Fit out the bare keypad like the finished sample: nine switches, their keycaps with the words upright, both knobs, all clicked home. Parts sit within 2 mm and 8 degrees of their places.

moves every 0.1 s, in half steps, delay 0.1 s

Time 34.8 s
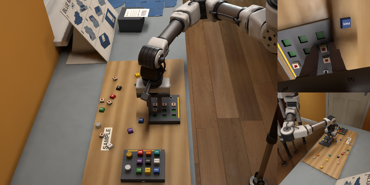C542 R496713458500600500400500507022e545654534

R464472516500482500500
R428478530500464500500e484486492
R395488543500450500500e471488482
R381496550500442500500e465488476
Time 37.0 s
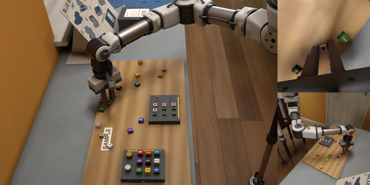C542 R453715474500600500421500438019e530652522

hold
hold
R500500500500500500480
hold
hold
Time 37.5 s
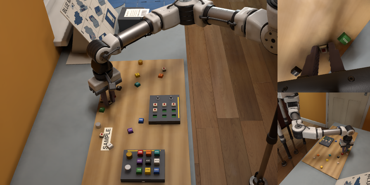C542 R453716474500600500421500438019e530652522

hold
hold
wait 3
R500480500
R505460498500504500500
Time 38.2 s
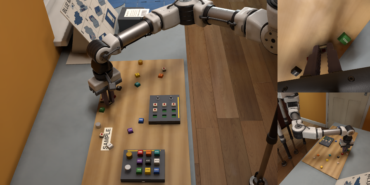C542 R453716474500600500421500438013e530652522

R532452489500516500500
R564460477500528500500
R594472465500540500500
R612482460501546498500
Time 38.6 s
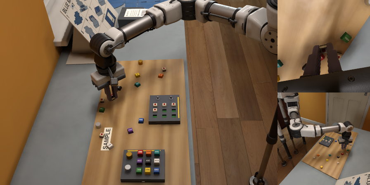C542 R459708472499600500416499446013e533649525

R622492458499550497500e547510536
R623496457499550497500e546516533
R624500455498550499500
R621504456499548497500
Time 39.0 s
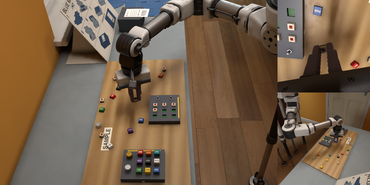C542 R482706464499600500403499477013e542649533

R600510463499540497500
R572512475499530497500
R538510485
R516504494500506500500
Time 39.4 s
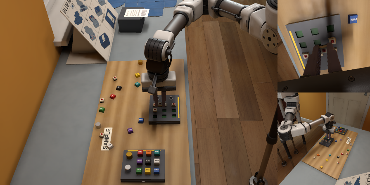C542 R502707457500600500400500504013e548651536

hold
hold
hold
R500514500
R500524500
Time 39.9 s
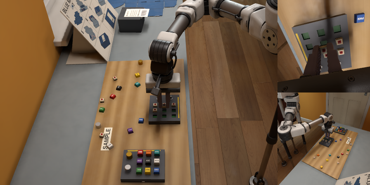C542 R504707457500600500400500507013e548652536

R500528500
R500522500
R500522500e502520496
R500524500e504518500
